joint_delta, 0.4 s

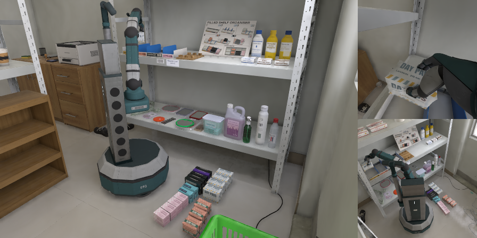R joints -68 8 66 60 44, 246 541 1102, -28 42 -86, 83 56 0, 49, tips 15 15 124, 21 78 125, 4 78 125. Torso joints 322. Base. Camera -311 -1660 1253, 36 84 -40, 92 -40 -1

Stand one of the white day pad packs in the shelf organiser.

R500499501500500488t500503500i500499500m500498500 B500500500
